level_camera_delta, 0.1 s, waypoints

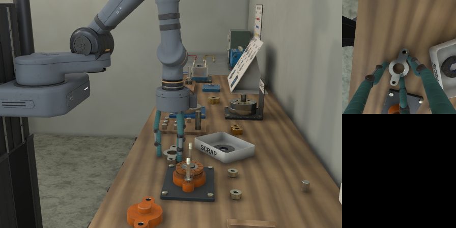R 6 430 1069, 1 100 0, 58 0 82, 69. Base. Camera 1295, 0 28 96, 100 0 0

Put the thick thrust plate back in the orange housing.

R500500500500502500454 B500500500
